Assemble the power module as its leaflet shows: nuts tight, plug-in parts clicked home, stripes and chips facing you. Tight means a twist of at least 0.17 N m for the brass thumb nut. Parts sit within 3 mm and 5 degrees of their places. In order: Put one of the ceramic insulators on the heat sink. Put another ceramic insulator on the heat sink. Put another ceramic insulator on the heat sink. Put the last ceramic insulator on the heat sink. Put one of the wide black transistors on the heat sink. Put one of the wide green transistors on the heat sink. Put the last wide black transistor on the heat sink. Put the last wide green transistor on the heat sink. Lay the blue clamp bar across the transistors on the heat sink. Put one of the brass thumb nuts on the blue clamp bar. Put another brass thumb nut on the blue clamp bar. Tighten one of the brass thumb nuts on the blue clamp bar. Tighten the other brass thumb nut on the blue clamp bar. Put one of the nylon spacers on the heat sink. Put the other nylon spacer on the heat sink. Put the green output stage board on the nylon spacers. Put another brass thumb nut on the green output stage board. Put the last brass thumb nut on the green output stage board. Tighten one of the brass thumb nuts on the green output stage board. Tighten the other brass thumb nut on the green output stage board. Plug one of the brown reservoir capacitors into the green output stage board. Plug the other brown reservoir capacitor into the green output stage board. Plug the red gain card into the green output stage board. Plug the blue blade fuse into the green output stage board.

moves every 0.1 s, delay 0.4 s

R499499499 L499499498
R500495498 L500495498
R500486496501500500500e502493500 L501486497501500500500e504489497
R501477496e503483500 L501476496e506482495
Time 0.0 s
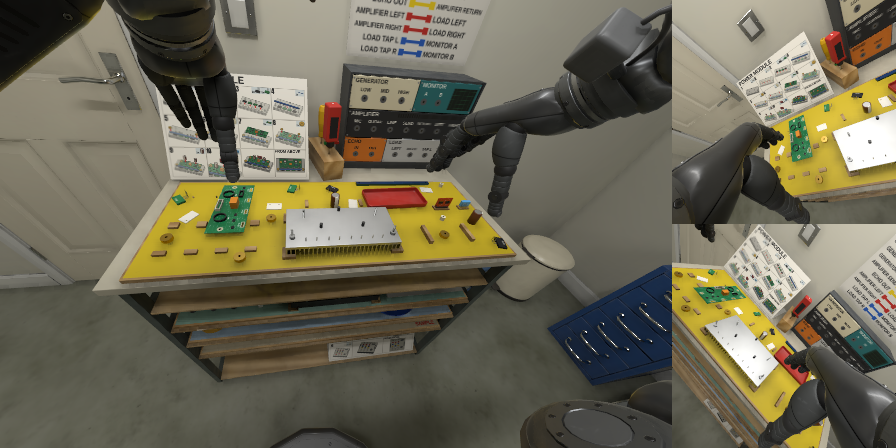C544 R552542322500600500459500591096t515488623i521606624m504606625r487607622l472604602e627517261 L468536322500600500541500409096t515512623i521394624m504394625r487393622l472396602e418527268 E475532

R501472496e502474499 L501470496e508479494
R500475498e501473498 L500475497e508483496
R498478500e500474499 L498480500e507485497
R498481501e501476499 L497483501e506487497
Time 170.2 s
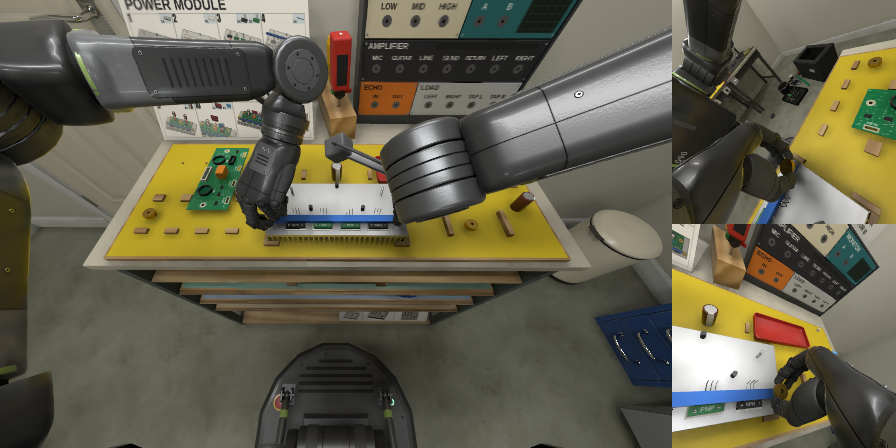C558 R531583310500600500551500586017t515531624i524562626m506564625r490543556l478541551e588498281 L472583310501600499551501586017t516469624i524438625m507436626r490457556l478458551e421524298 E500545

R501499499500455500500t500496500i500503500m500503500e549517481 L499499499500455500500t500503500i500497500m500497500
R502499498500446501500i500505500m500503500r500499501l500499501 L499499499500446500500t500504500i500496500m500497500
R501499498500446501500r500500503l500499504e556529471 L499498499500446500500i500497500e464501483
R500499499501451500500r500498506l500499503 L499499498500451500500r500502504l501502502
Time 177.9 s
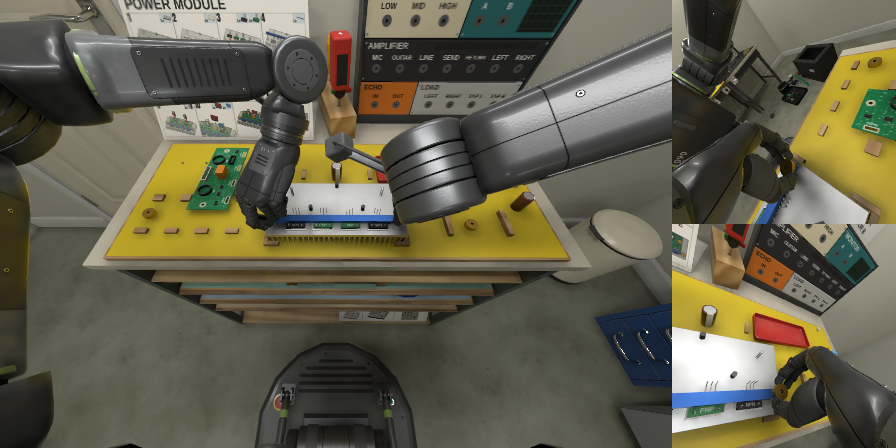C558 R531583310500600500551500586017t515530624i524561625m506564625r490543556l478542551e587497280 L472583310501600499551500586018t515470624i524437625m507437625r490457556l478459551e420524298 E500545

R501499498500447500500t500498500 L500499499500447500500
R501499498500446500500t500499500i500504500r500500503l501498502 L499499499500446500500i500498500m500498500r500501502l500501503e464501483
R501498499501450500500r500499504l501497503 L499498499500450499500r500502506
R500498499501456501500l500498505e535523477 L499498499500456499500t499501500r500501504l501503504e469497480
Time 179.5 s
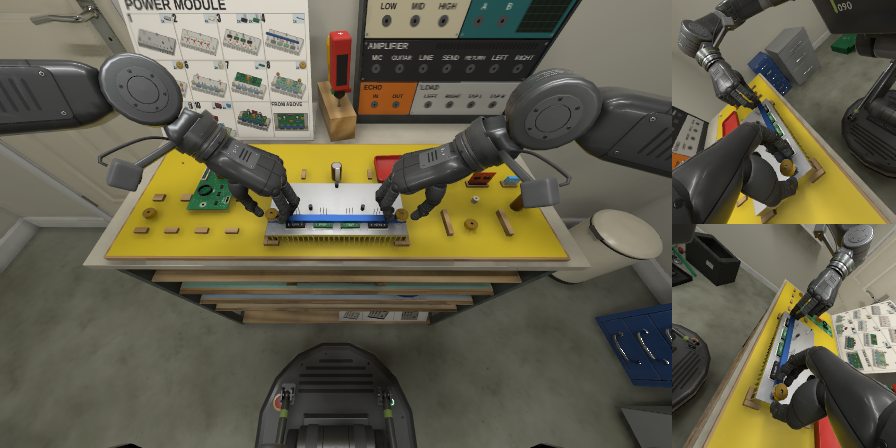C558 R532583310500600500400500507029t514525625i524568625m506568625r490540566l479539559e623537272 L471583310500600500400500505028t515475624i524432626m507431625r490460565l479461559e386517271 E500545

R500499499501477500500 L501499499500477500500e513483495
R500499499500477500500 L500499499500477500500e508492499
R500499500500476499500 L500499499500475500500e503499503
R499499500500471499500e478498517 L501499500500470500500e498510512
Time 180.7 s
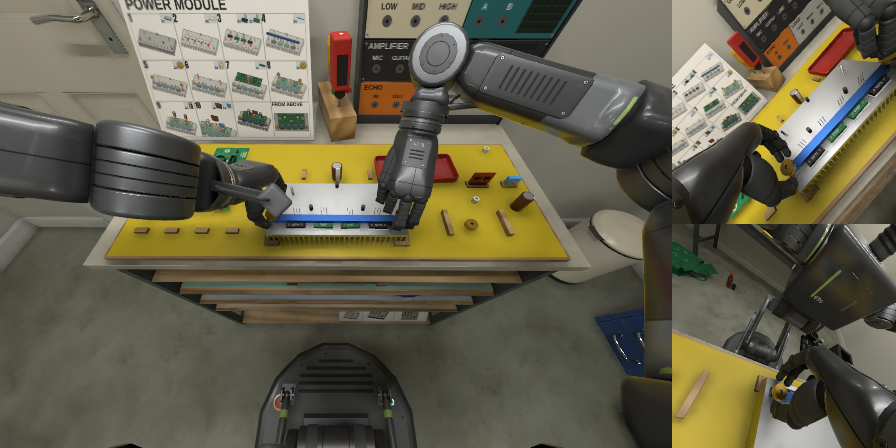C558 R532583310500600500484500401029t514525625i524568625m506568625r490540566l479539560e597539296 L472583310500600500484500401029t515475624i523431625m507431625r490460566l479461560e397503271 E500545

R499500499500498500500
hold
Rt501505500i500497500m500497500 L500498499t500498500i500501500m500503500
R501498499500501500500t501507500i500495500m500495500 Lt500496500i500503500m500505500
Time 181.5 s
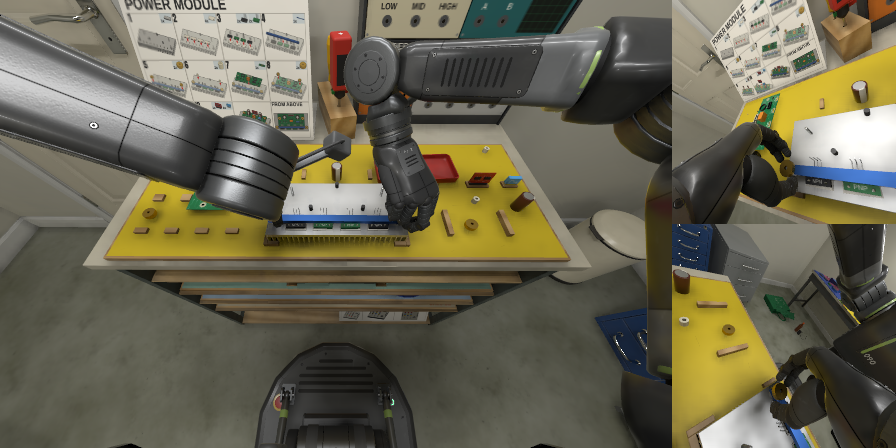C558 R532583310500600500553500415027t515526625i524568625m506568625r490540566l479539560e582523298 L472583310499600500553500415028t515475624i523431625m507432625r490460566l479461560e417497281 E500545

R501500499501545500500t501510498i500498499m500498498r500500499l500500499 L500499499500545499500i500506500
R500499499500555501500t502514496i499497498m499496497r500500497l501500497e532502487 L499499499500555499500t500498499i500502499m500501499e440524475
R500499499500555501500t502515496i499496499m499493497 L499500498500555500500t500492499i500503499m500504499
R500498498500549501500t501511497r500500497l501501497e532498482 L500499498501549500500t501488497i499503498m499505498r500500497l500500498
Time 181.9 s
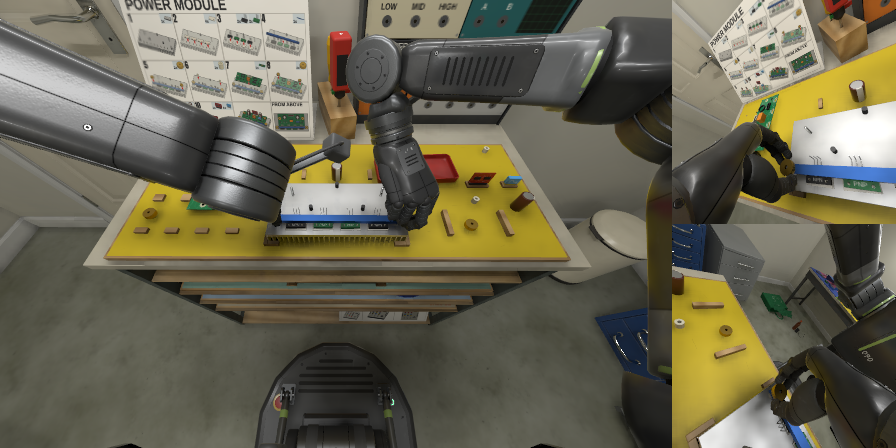C558 R532583310500600500550499413020t515528625i524563626m507563626r490540566l479539560e583523298 L472583310499600500551500414021t515471625i523434625m507436626r490460566l479461560e416497281 E500545

R500498498500543501500t500508498i499497499m500494498r500500497l501501497 L500499498501543499500t500486497i499506499m499506498l501500497
R500499499500539500500 L499499499500539499500r500500497
R500499499500537500500t501510498m500495498r500500497l500500498 L499499500500538500500t500488497m500506498r500500497l501499497
R500499499500536501500l500500498 L500499500500537500500i499506498e484532500
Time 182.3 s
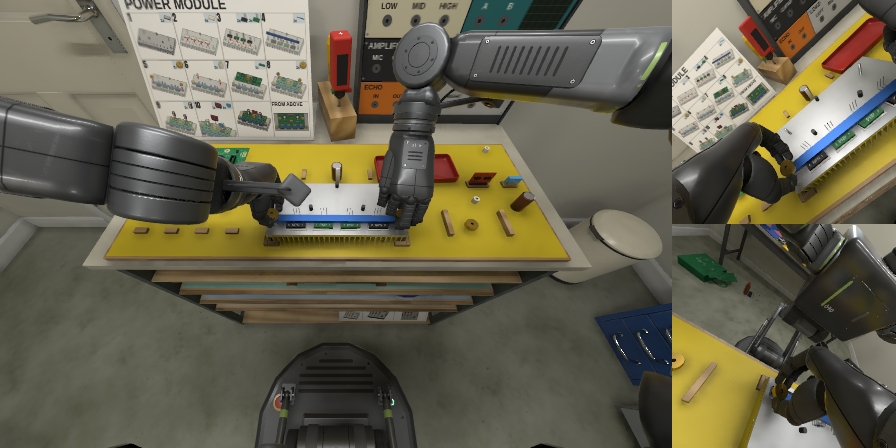C558 R532583310500600500480500402017t515531625i524562625m506564626r490540563l479539557e595523292 L472583310499600500481499402019t516471625i524438625m507436625r490460566l479461560e395506272 E500545

R500499499500536501500r500501497 L500499500500536500500t499489497r500500497l500500498e485543507
R500499499500539500500 L499499500500539499500t499488496r500500497l500500498e490547512
R500498499500541500500l500501499 L499499500500542500500e499545518
R500499499501543500500 L500499500500544500500r499499497l500499498e507538523
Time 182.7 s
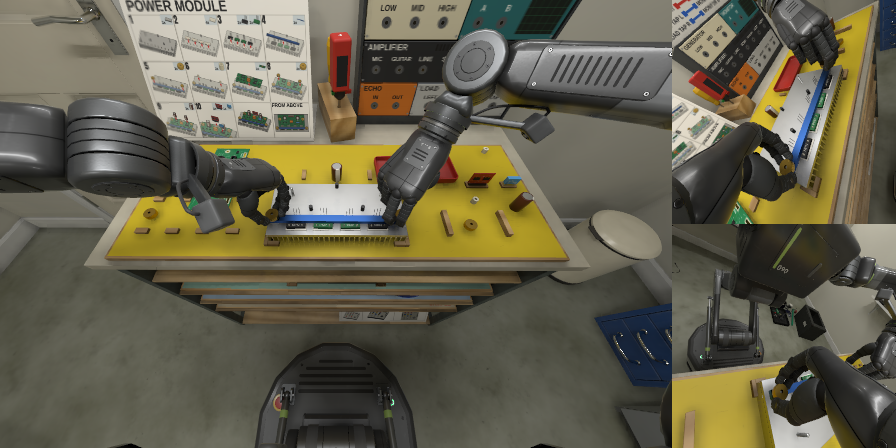C558 R532584310501600500428500430017t515530625i523562625m506563626r490540560l479540554e607523285 L472584310499600500429500430017t516469625i523438626m506437625r490460562l479461556e383515266 E500545

R500499499501542500500t500509497r500501499e512485475 L500499500500543500500
R500498499500541501500 L500499500500541500500
R500499499500538501500t500510497l500501499e494467481 L500499500500539500500t498488497r500499499l500499499
R499499499500534500500r499501499 L500499500499535500500
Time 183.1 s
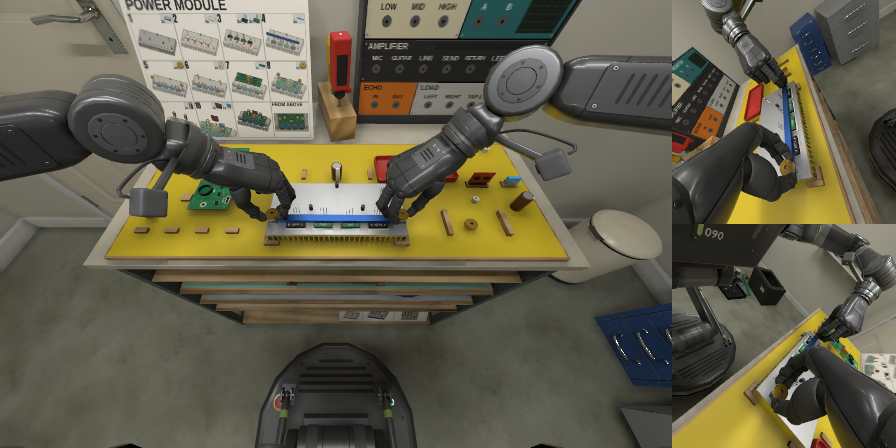C558 R532583310500600500402500479017t515531625i523562625m506563626r490541558l479540552e616521274 L472583310500600501402500478017t516469624i523438625m506437625r491460559l479460554e380533270 E500545

R500498499500530500500t501509498e479459487 L500499500500530500500
R500498499500528500500e482471492 L501499500500528501500r500498499l500500499
R500499499500527500500e489486498 L501499500500528501500
R500499499500530500500e497502507 L501499500500531501500
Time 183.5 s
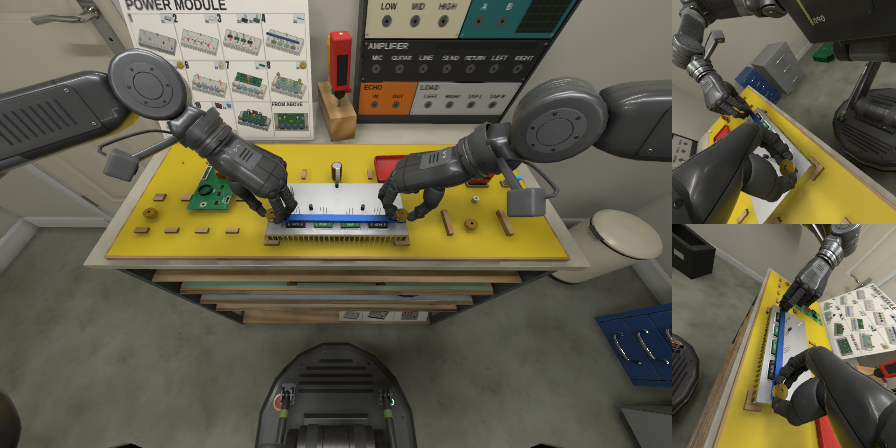C558 R532583310500600500405500531017t515531625i523562625m506564626r490542557l478541552e618511265 L471583310501600501405500530017t516469624i523438625m506437625r490459557l478459552e386539279 E500545

R500499499500534500500i500496499m500493497e500513515 L501499499500534501500
R500499499500537500500t501511497m500492497e497517523 L502499499500537501500e530494519
R500499499500543500500i499495499e487517533 L501499499500543501500
R500499499500552500500 L502499499501552501500e539488520
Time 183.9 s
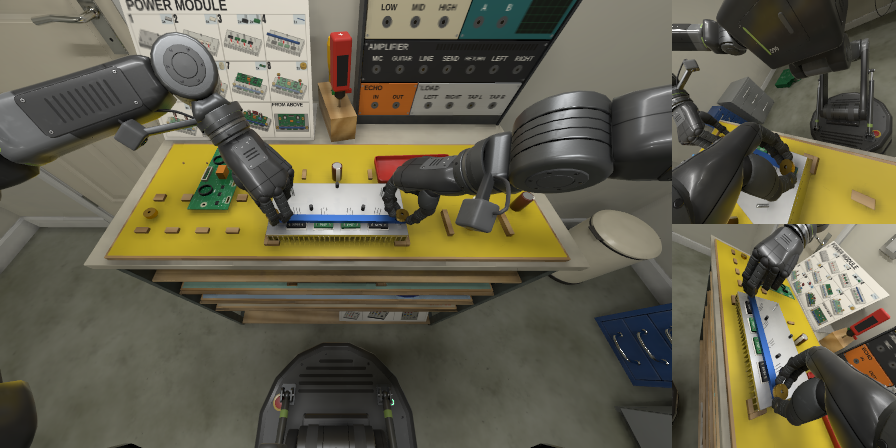C558 R532583310500600500430500571017t514531625i523562625m506564626r490543556l478542551e612499261 L471583311501600500430501571017t516469625i523438625m506436626r490457556l478458551e394541287 E500545

R499499500500556500500 L502499499501557501500e540472515
R499498500501558499500e440482530 L502499499501558501500e543453507
R500498499501541500500 L501498499500541502500e531460502
R500499499500520500500 L501498499500520502500
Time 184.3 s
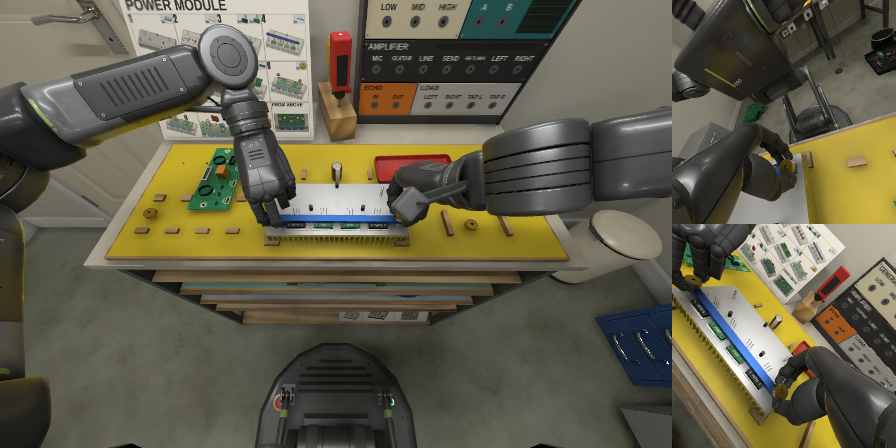C558 R532583310500600500476500597017t514531625i524562625m507564626r490543556l478542551e610505270 L471584311502600500476501597017t516469625i523438625m506437625r490457556l478458551e405540295 E500545

Rt502511497r500501499 Lt497489496i500505498
Rt502508498i500497499m499493497 L501499498
hold
Rt501507498i500498499m500494498 Lt498491498i499504499m500505498
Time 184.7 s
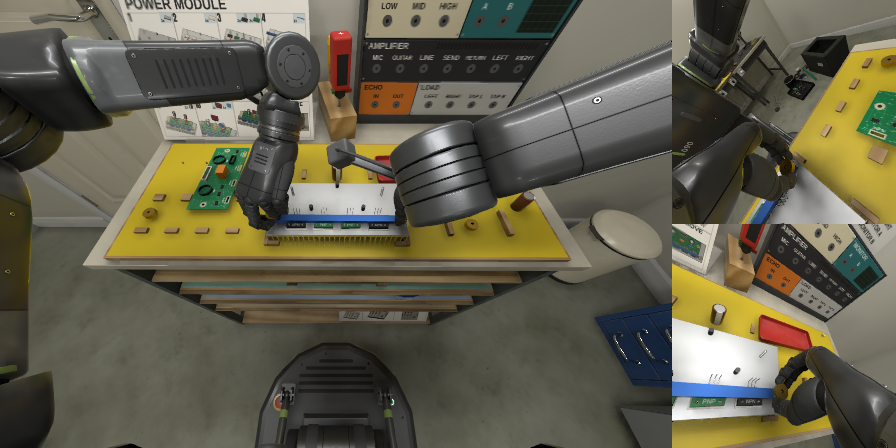C558 R531583310500600501548499588017t514531625i523562625m507564626r490543556l478542551e589499281 L472583311501600499547500588017t516469625i523438625m506437625r490457556l478458551e420525298 E500545

R501498498500499500500t500503500i500499500m500498500 Lt499496499i499501500m500502499
R500498498500498500500t499500500i499500500m500501500 L501498498500499500500t500501500i500499500m500499500
R500499499500498500500t500499500i499501500m500501500 L501499498500498500500t500501500i500499500m500499500
R500499499500495500500t500498500i499502500m500502500 L501499499500495501500t500502500i500498500m500498500
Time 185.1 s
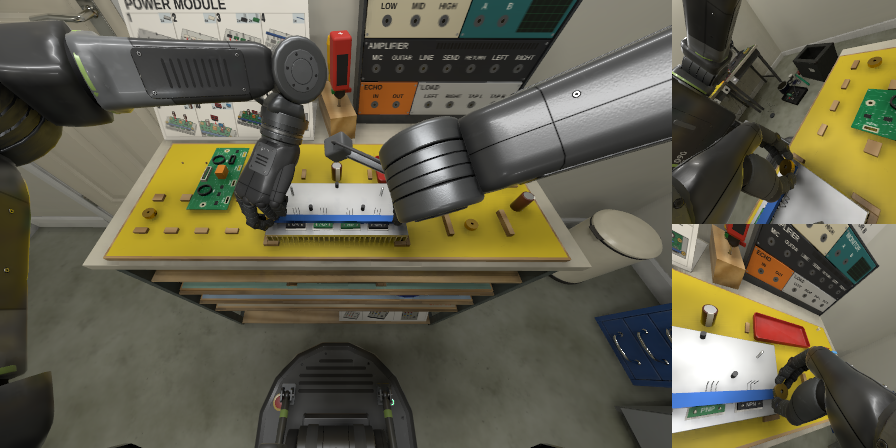C558 R531583310500600500552500586017t515531625i524562625m506564626r490543556l478542551e588499282 L472583311501600499551500586017t515469624i524438625m506436625r490457556l478458551e420524298 E500545

R501499499500477500500t500498500i500502500m500502500 L500499499500477501500t499502500i500498500m500497500e492499497
R501499499500457500500t500495500i500505500m500505500r500499501l500500501e546515482 L500499499501456500500t500504500i500495500m500496500r500501501l500500501
R501499498500447500500m500503500r500498504l500498504 L499498499501446500500r500502504l501501504
R500498498500446501500m500501499r500499503l500499503e555528471 L499498499500447500500l501503504e465501483
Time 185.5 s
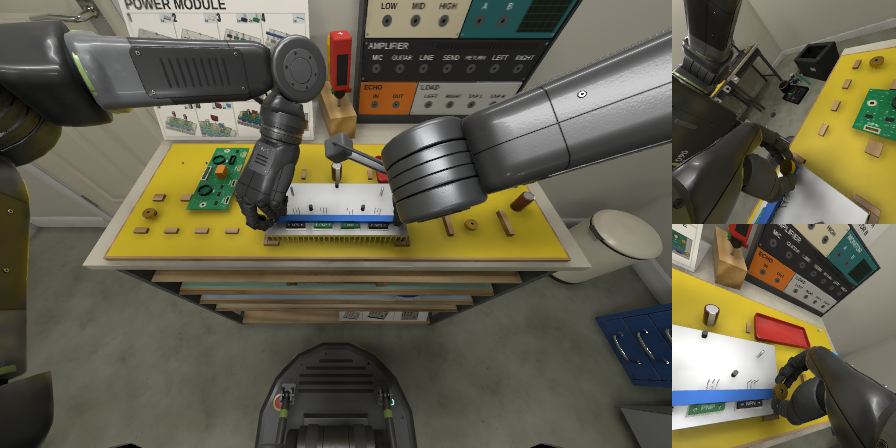C558 R531583310500600500550500587020t515530625i523563626m506565626r490543556l478542551e589499281 L472583310501600499550500587020t515471625i524437625m506435626r490457556l478458551e420525298 E500545

R500499499500451501500t500499499r500499506l501498505 L499500498499452500500r500502506l500501504
R501499500501456501500l500500503 L499499499500456500500r500500504l500500502e469498481
R501499499501460501500r500500504l500500503 L499498499500460499500r500500504l500500502
R500499499500462501500r500500502l500500502 L499498498500462499500r500500502
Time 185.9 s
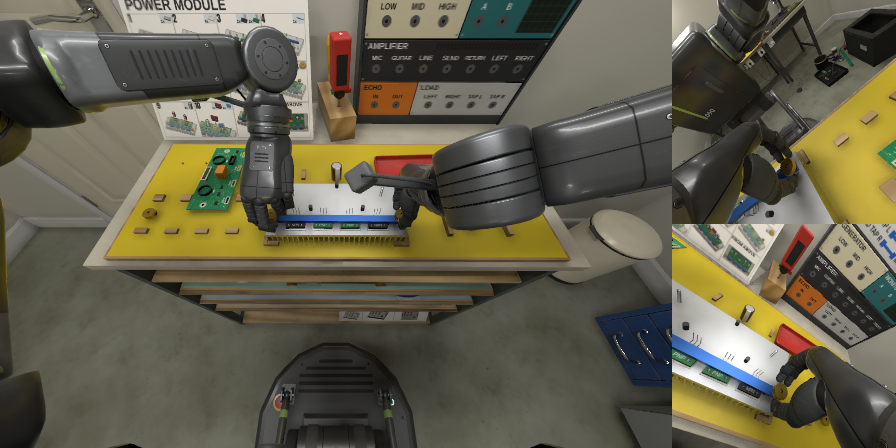C558 R531583310501600499511500599027t515526625i523567626m506569626r490543556l478542551e604504275 L472584311501600500510500600026t515474625i524433625m506432626r490457556l478459551e412524295 E500545

R500499500500464500500r500500502e512522498 L499499498500464499500r500500502l500500502e474496479
R500499501501463500500l501500501e511529504 L499499499500464500500r500500502l501500502
R501499500500463500500l501500501 L499499499500463500500
R501499499500461500500r500499501 L500499499501461500500r500501501l501500501e481491475
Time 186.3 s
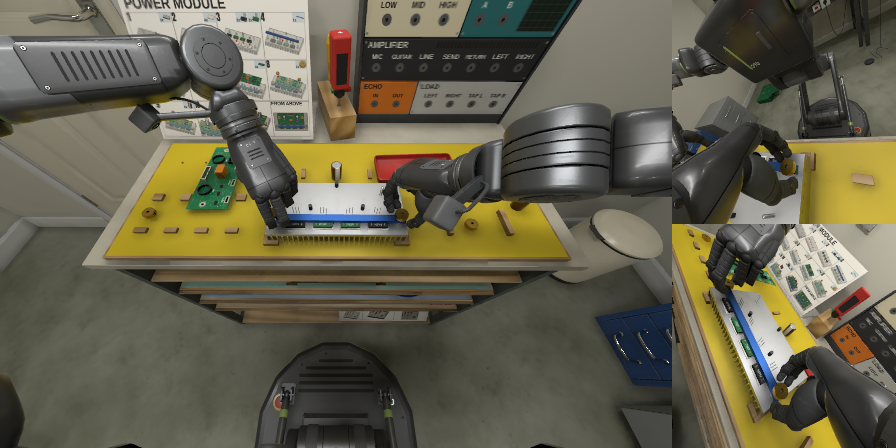C558 R532583309500600500439500579029t515525624i523569626m506569625r490541563l478540557e619515266 L472583310500600500439500579029t515475625i524431625m506431626r490459563l478460556e399524287 E500545

R500499499500459501500 L500498499501460500500l500500501
R499499499500458501500l500499501 L500498498500460499500e491479475
R500500500500458500500 L500499498500459499500
R500499500500459500500e480507526 L500499499500459500500e512456478
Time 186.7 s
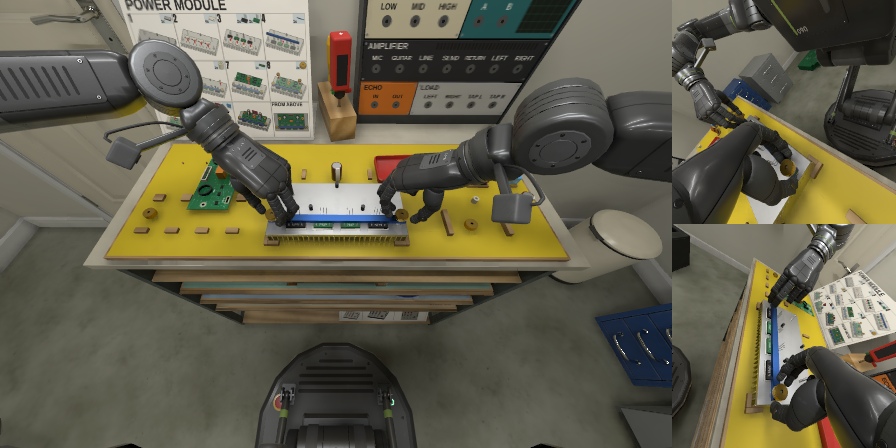C558 R532583310501600500407501538029t515524624i523569626m506569625r490541565l478540559e623525267 L471584310500600500407500537029t515475625i524431625m506431626r490459565l479461558e389522277 E500545

R500499499500465500500 L501498499500465500500
R500499499500472500500 L501498498500472500500e524459487
R500499500500476500500 L501499498500476500500e517476493
R500499500500476500500 L500499499500476500500e510488497
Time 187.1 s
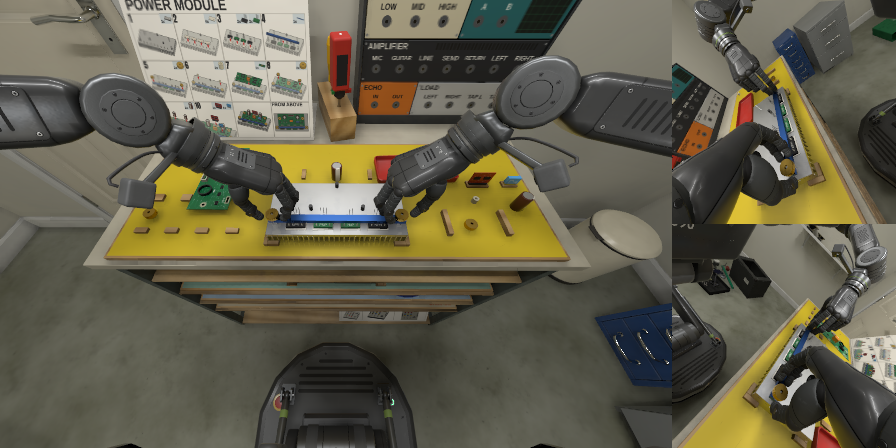C558 R532583310500600500402500479029t515524624i523569626m506569625r490540566l478539560e619531275 L471584310500600500402500479029t515475625i524431625m506431625r490460566l479461559e385513267 E500545

R500499500501476500500 L500499500500476500500e504497502
R500500499501472500500 L501499499500471500500e499508510
R500499499500468499500 L501499499501466500500e497517518
R499499500500464499500 L500499500501463500500e502519524
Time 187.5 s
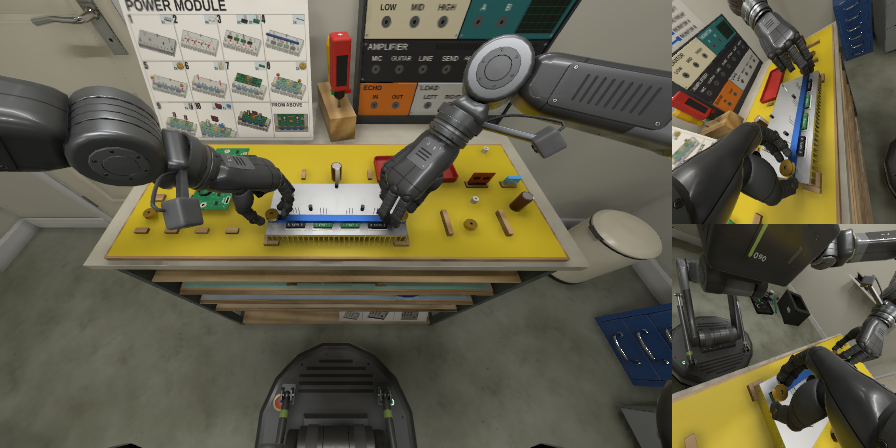C558 R532583310500600499421499439029t515524624i523569626m506569625r490540566l478539560e611533284 L472584310500600500421500439029t515475625i524431625m506431625r490460566l479461559e393497261 E500545

R499499500500457499500e467499520 L500499501500456500500e513519534
R500500499500449500500e464497519 L501499500500448500500e532506539
R499499499500443500500e461481514 L501499499500443500500
R499499499501444500500e460461506 L502498499500444501500
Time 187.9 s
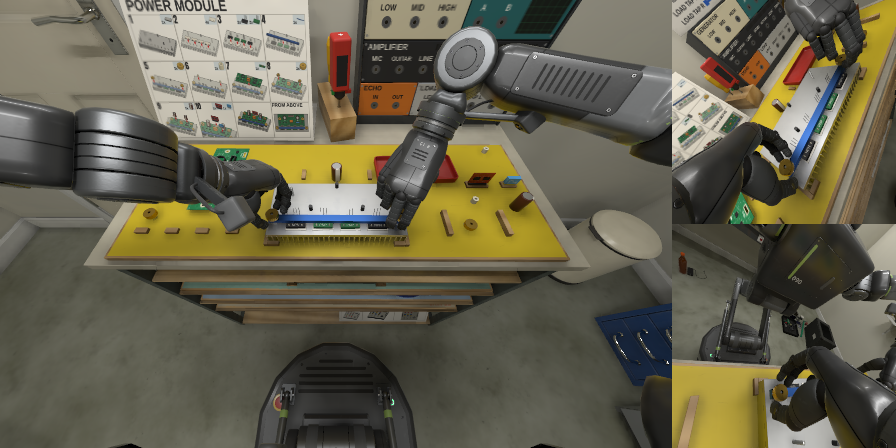C558 R532583310500600500452500412029t515524624i523569626m506569625r490540566l478539560e603534291 L472584310499600500452500412029t515475625i524431625m506431625r490460566l479461559e394500264 E500545

R500498498501461499500e471463500 L501498498500461501500
R501499499500484499500 L500499498500483501500
hold
R500499500
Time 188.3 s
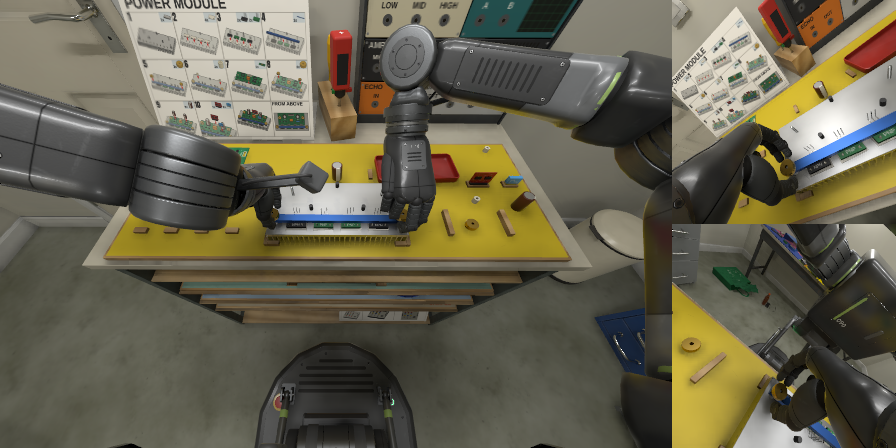C558 R532583310499600499521500402029t515524624i523569626m506569625r490540566l478539560e589530297 L472583310500600500521500402029t515475625i524431625m506431625r490460566l479461559e406502278 E500545

hold
hold
hold
L501500498
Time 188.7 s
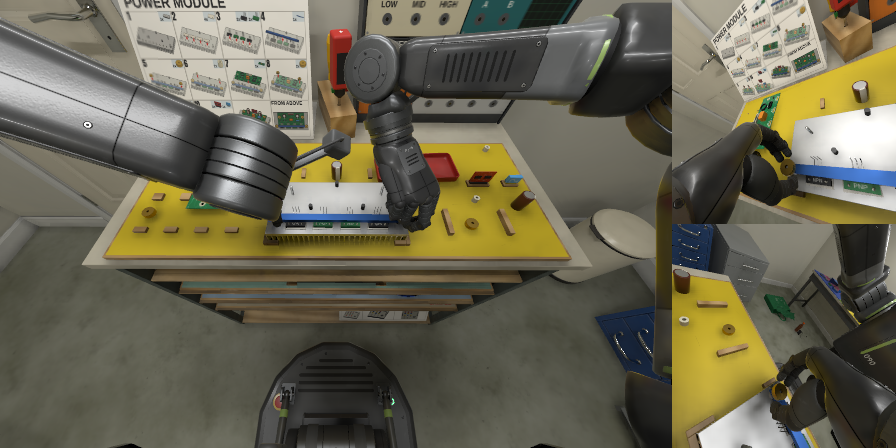C558 R532583310500600500553500415029t515524624i523569626m506569625r490540566l478539560e582521297 L472583310500600500553500416029t515475625i524431625m506431625r490460566l479461559e416498282 E500545

hold
hold
hold
R500499498500501500500t500504500i501495500m500496500 L500499499500501500500t500495500i500504500m500505500
R500499498500502500500m500495500 L500499499500502500500t500494500
